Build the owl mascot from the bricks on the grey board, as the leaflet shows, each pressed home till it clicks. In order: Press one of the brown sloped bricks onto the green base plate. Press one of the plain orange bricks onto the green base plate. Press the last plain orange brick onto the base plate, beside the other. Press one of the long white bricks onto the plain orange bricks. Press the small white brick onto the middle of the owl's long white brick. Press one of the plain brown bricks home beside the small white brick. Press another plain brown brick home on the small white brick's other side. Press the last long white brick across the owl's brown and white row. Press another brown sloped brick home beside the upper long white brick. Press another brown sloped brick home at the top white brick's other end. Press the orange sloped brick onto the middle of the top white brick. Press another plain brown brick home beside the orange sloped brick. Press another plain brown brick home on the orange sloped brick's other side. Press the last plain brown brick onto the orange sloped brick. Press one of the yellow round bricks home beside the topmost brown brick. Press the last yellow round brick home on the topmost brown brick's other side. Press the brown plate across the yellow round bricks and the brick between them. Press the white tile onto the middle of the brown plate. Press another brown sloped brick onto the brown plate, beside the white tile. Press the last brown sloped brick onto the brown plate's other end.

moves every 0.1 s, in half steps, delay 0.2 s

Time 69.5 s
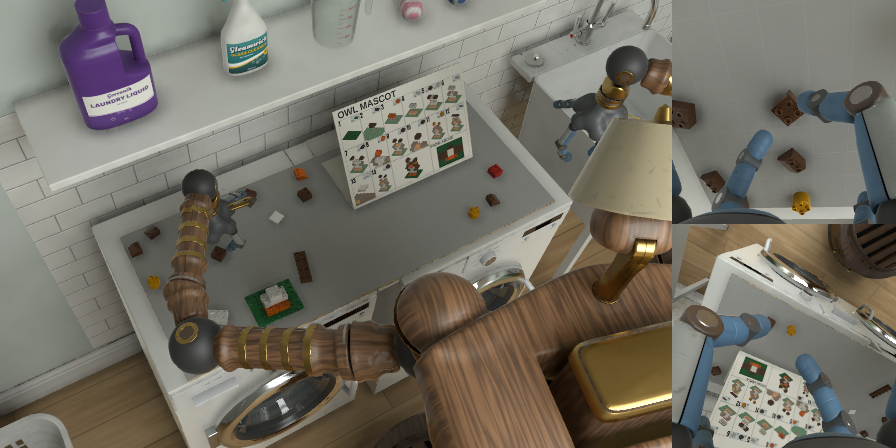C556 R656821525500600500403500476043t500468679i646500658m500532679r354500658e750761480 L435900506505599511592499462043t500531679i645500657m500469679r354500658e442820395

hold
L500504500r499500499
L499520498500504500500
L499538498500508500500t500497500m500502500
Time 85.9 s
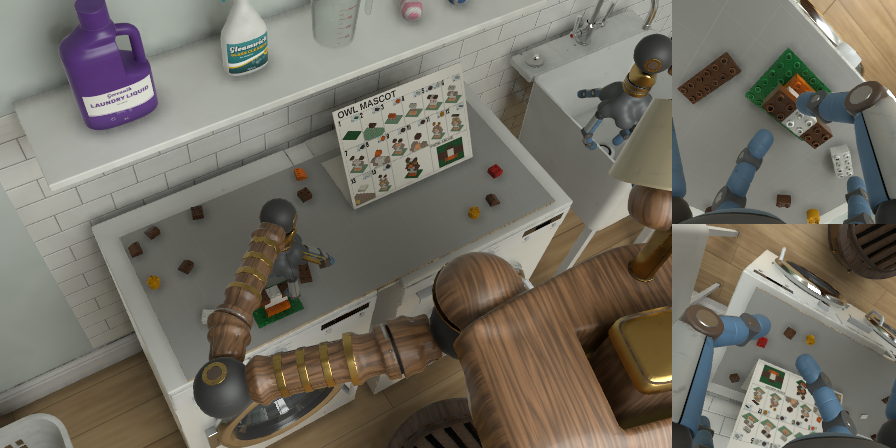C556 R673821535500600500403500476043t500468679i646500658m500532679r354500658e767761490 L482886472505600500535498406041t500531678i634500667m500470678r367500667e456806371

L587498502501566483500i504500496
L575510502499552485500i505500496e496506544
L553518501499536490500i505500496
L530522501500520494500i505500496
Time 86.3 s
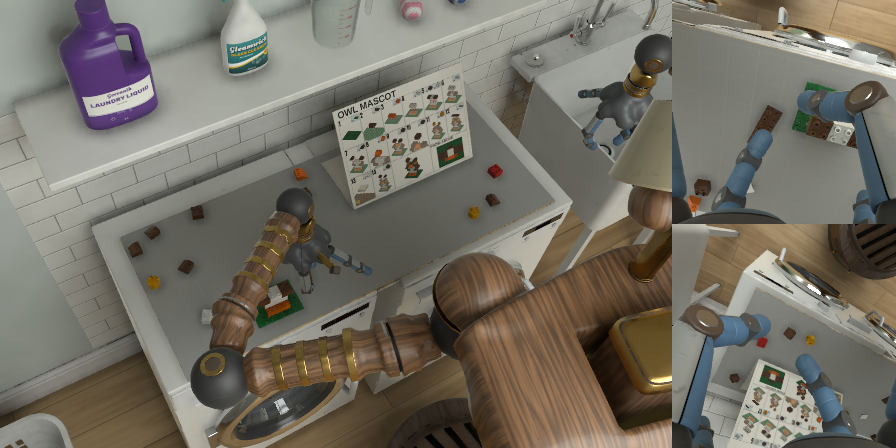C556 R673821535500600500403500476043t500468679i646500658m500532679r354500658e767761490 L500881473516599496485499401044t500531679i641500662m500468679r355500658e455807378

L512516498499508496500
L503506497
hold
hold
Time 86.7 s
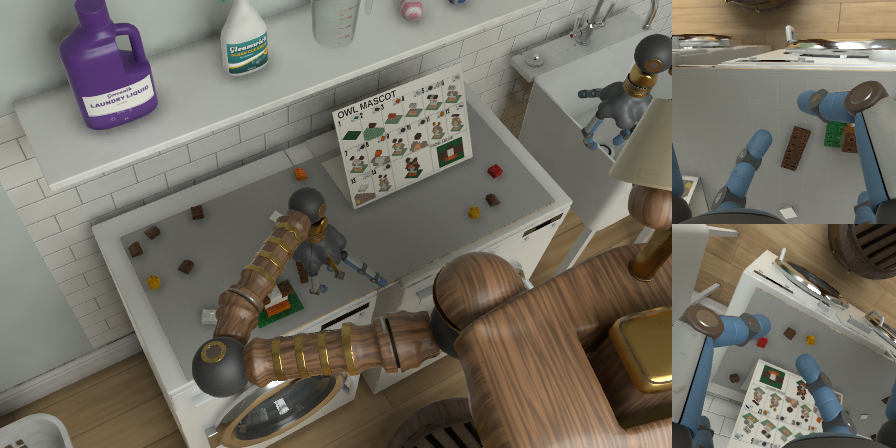C556 R673821535500600500403500476043t500468679i646500658m500532679r354500658e767761490 L506884473519598493471498404044t500532679i645500658m500468679r354500658e455809381

hold
hold
R502502499
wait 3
B501503502
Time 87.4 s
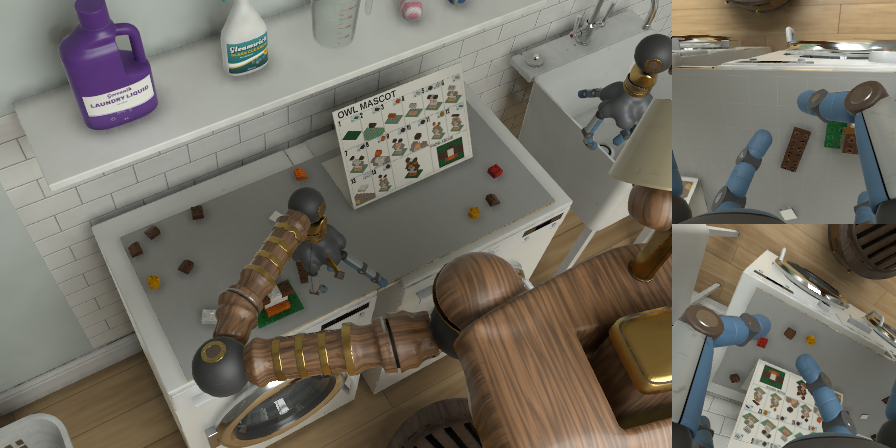C556 R673822535500600500403500476043t500468679i646500658m500532679r354500658e767761490 L506884473519598493472499404044t500532679i646500658m500468679r354500658e455809381

B502511507
B503522514
L495504497502500499500 B505533520
B507544527
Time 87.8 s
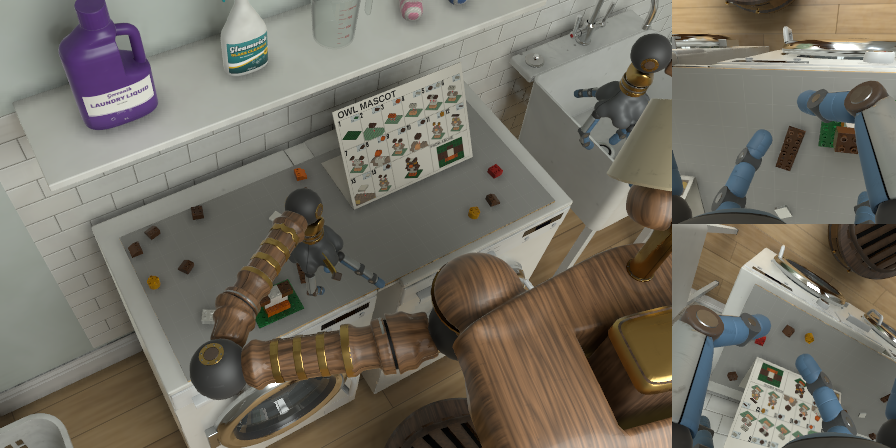C556 R667822536499600500404499474043t500468679i646500658m500532679r354500658e760761492 L501884470519598493474498404044t500532679i646500658m500468679r354500658e450809377

B508552532
B508556535
B508558536
B508558537
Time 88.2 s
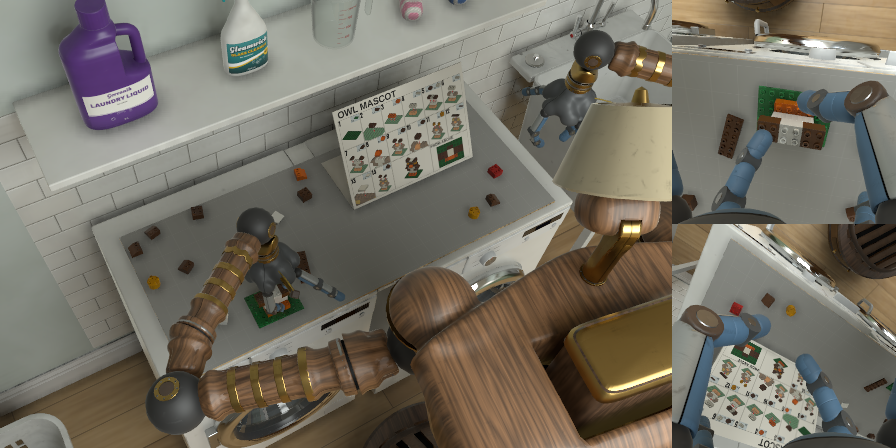C556 R630822536500600500406500465043t500468679i646500658m500532679r354500658e728761502 L471885455520598495483499402044t500532679i646500658m500468679r354500658e431809358

B508556535
B508551532
B507544528
B505535523
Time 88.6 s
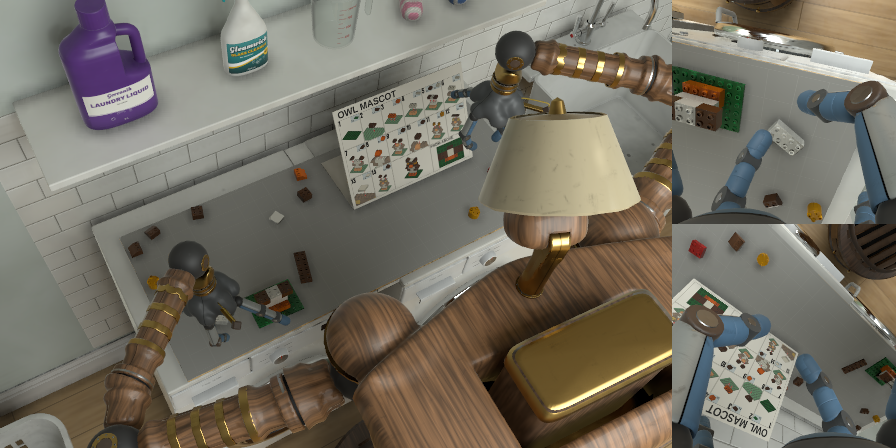C556 R590821532500600500411500455043t500468679i646500658m500532679r354500658e691761509 L440885435520598498493499400044t500532679i646500658m500468679r354500658e411809334

B504524516
B502512508
hold
hold
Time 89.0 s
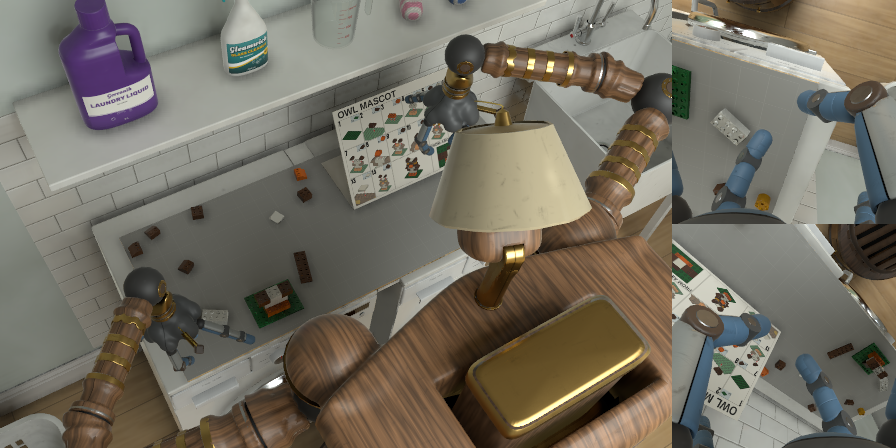C556 R571821529501600500413501451043t500468679i646500658m500532679r354500658e674761511 L426885425521598499498499400044t500532679i646500658m500468679r354500658e402809322

hold
hold
hold
L499502498
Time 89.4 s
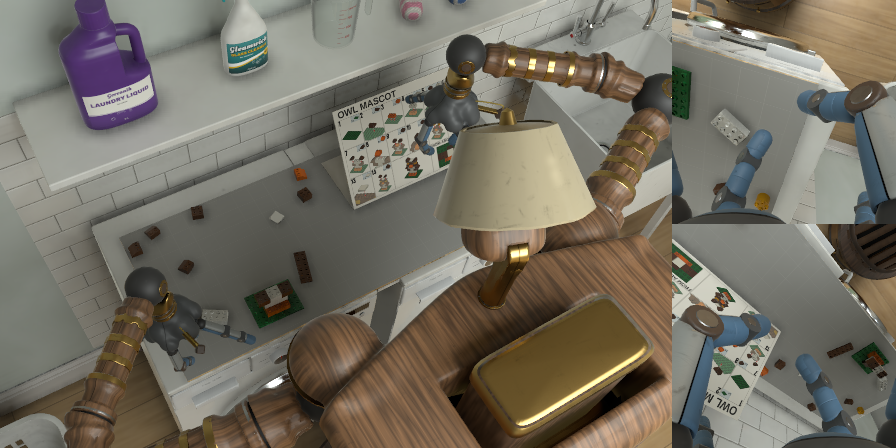C556 R572822529500600500413500451043t500468679i646500658m500532679r354500658e674761511 L427884425520598499498499400044t500532679i646500658m500468679r354500658e402809322

hold
hold
L525506506501514496500
L549514515499532492500
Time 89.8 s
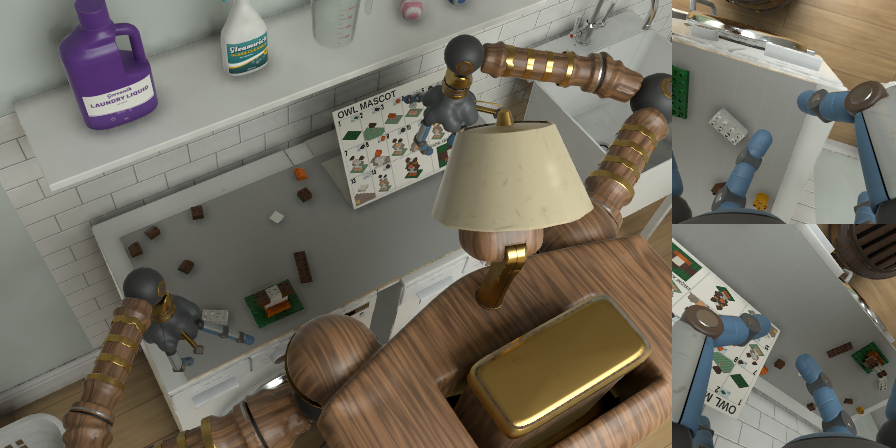C556 R572822529500600500413500451043t500468679i646500658m500532679r354500658e674761511 L427884425520598499498499400044t500532679i646500658m500468679r354500658e402809322

L571520523498554488500
L583520527497570484500
L583520527494568483500
L572518525494558487500e482508605
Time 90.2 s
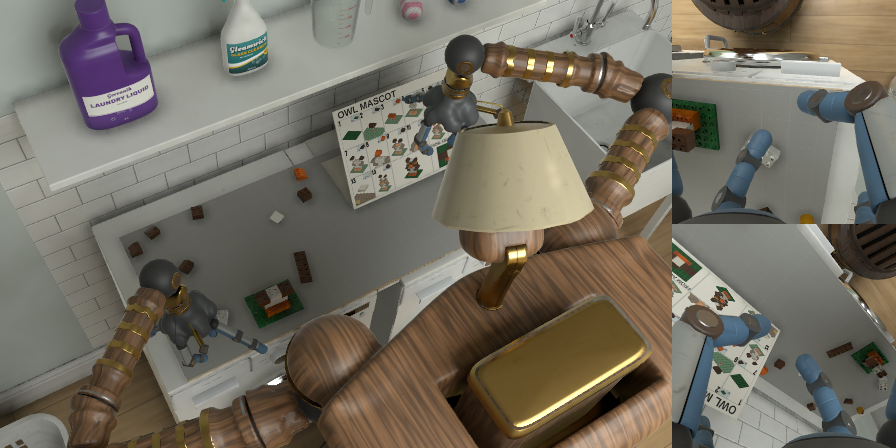C556 R572822529500600500413500451043t500468679i646500658m500532679r354500658e674761511 L441888429527596488461500408044t500532679i646500658m500468679r354500658e399812336

L556514517495540491500e488500584
L539510510496524495500e495504554
L520506504
L506502500500502500500
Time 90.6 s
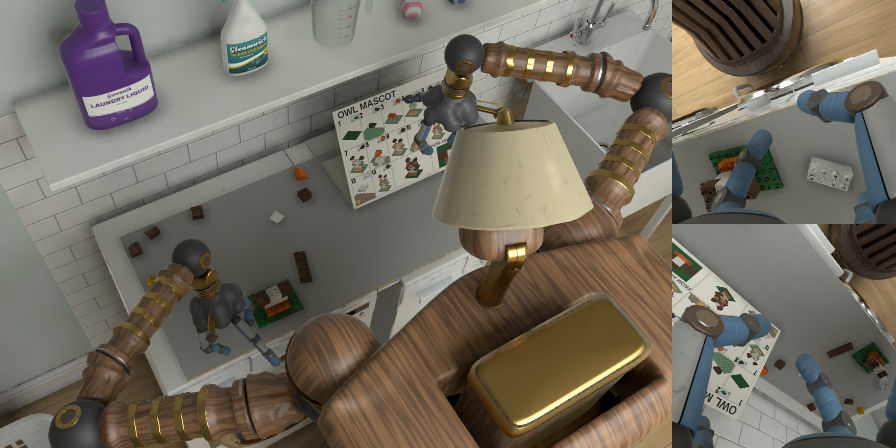C556 R572822530500600500413500451043t500468679i646500658m500532679r354500658e674761511 L453891433528593475433500425044t500532679i646500658m500468679r354500658e396814354

hold
hold
hold
hold
L501502497
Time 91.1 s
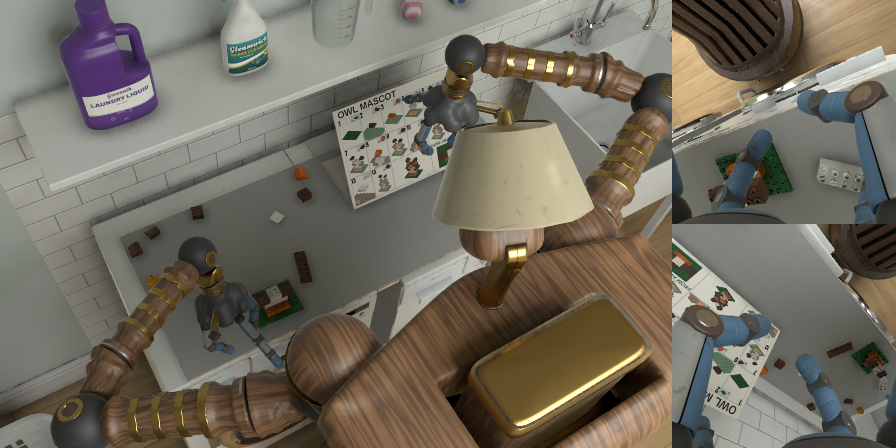C556 R572822529500600500413500451043t500468679i646500658m500532679r354500658e674761511 L454891433527593475433500426044t500532679i646500658m500468679r354500658e396814355

L501502496
hold
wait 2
L527506537
L551514569
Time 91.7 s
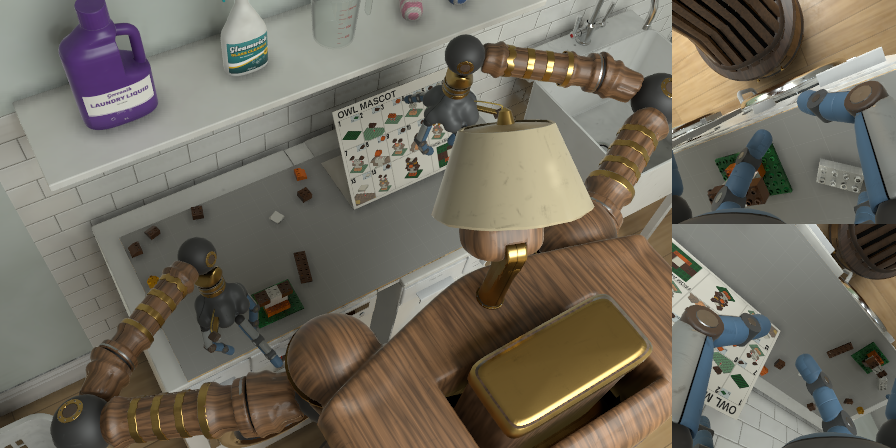C556 R572822529500600500413500451043t500468679i646500658m500532679r354500658e674761511 L454891433527593475433500426044t500532679i646500658m500468679r354500658e396814355

L541526554
L516536518
L504540499
L499536496e504512499
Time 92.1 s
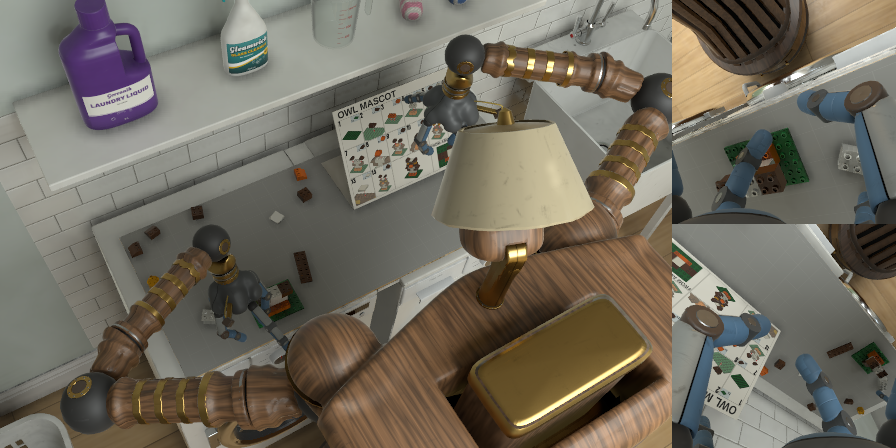C556 R572822530500600500413500451043t500468679i646500658m500532679r354500658e674761511 L461895443527593474433499426044t500531679i646500658m500468679r354500658e398819367

L500524494e501504497
L499512492
L501504478
L501502464
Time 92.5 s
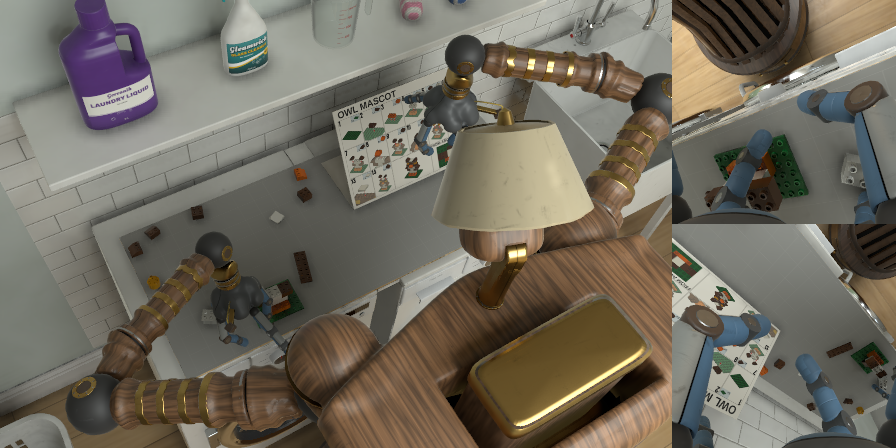C556 R572822529500600500413500451043t500468679i646500658m500532679r354500658e674761511 L461901442527593475433500426044t500531679i646500658m500468679r354500658e398821367

L500500456
L500500456
L497502461
L499502466
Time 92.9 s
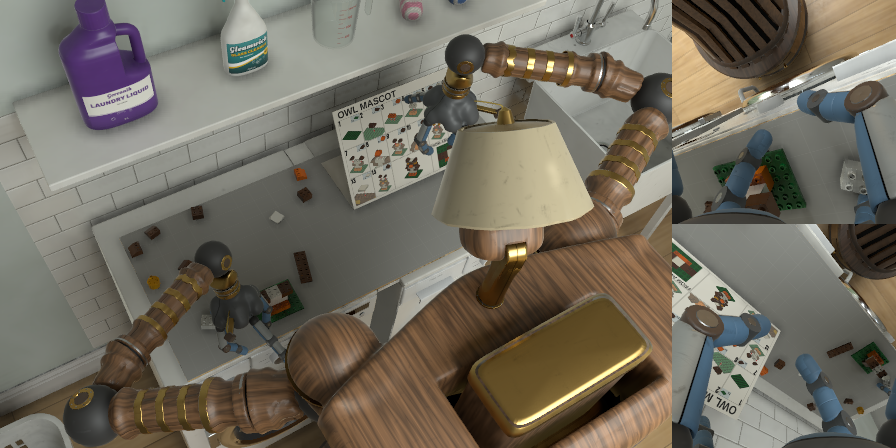C556 R572822529500600500413500451043t500468679i646500658m500532679r354500658e674761511 L461901435527593475433500426044t500531679i646500658m500468679r354500658e398821358

L501498483
L499492498
L500474506
L501458504
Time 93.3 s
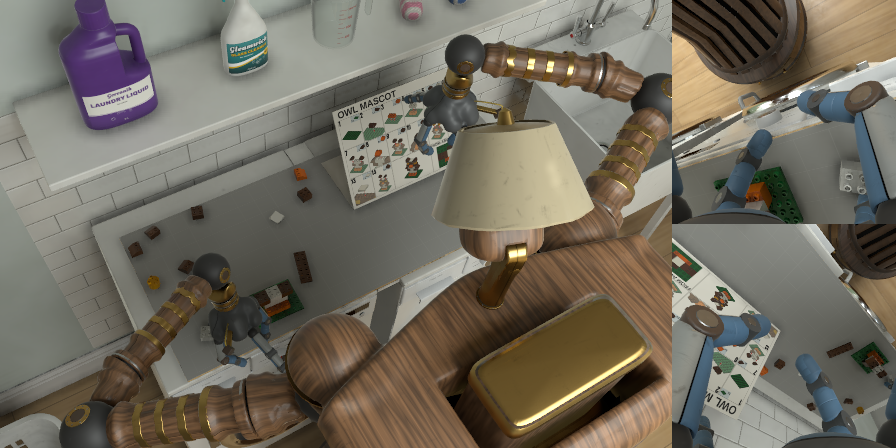C556 R572822529500600500413500451043t500468679i646500658m500532679r354500658e674761511 L461901430527593475433500426044t500531679i646500658m500468679r354500658e398820354

L502468499
L502490499
hold
hold
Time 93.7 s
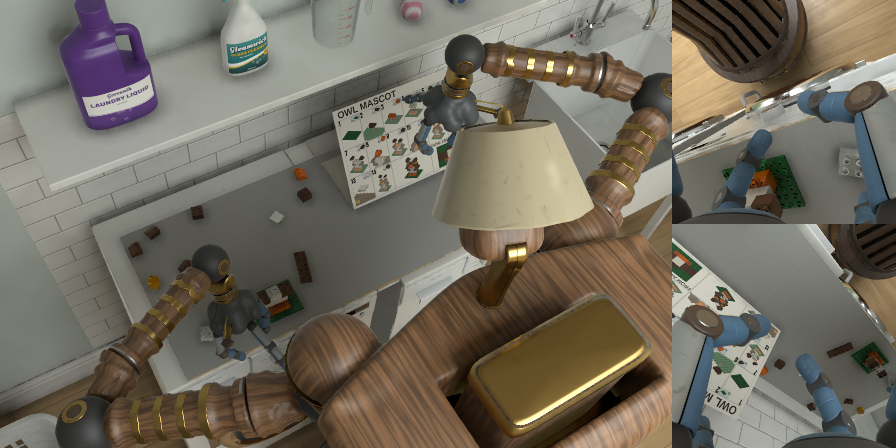C556 R572822529500600500413500451043t500468679i646500658m500532679r354500658e674761511 L461894431527593475433500426044t500531679i646500658m500468679r354500658e397817355

L480486509504488505500
L456474521510470511500e495474472
L427482535515448525500
L408502546518430534500
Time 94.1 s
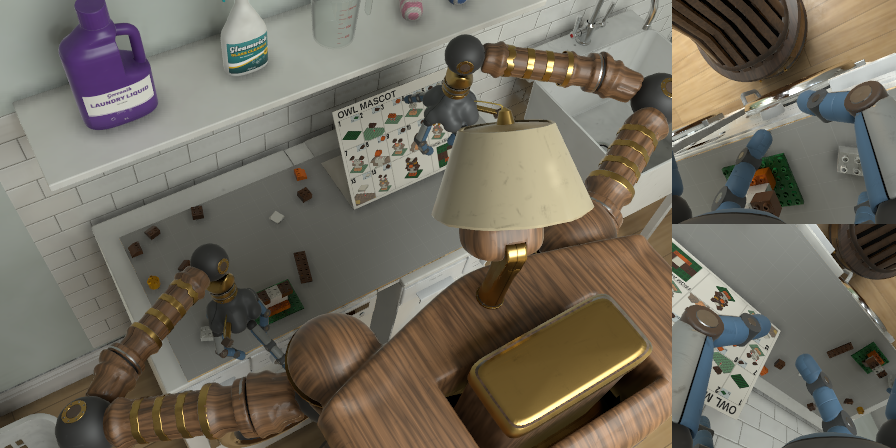C556 R572822530500600500413500451043t500468679i646500658m500532679r354500658e674761511 L458892433526594479438500422044t500531679i646500658m500468679r354500658e397815352

L412522546514430535500
L429540539509440533500
L456546525506458523500
L480542511505476515500
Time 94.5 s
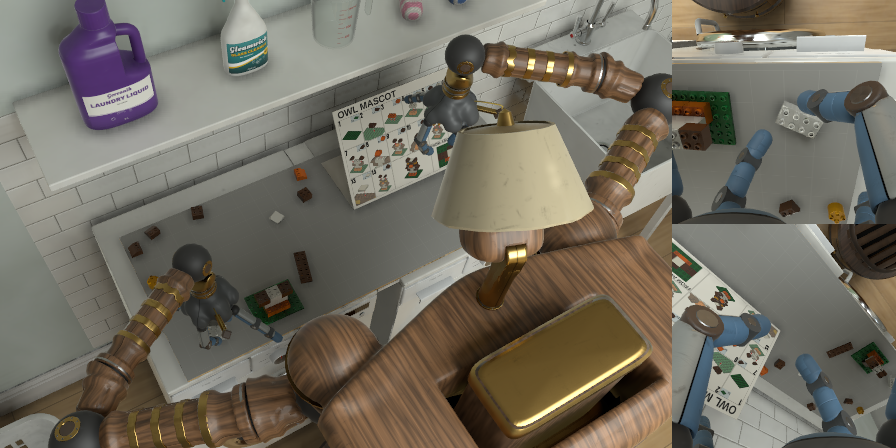C556 R572821529500600500413500451043t500468679i646500658m500532679r354500658e674761511 L439894443509600497481499402044t500531679i646500657m500468679r354500658e397815348

L496526501503490508500
hold
hold
hold
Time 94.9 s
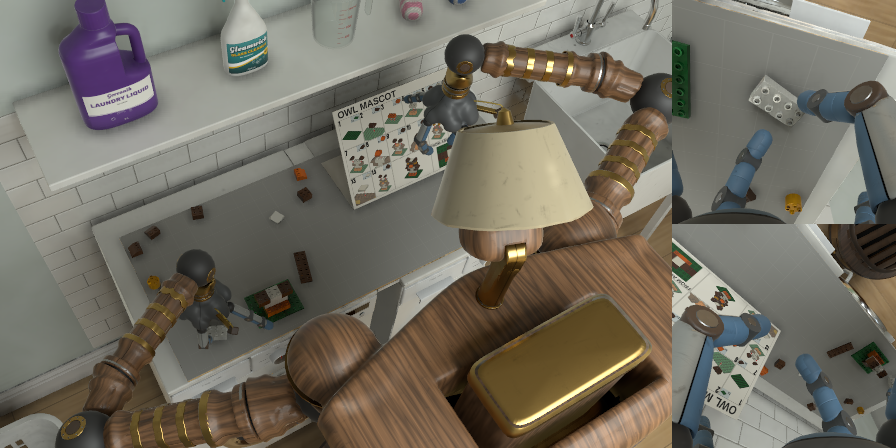C556 R572822529500600500413500451043t500468679i646500658m500532679r354500658e674761511 L435901446500600500498500400044t500531679i646500657m500468679r354500658e398819349

L503510501500488500500
L506518504500478500500
L505524503500484500500
L504528501t500497500m500503500
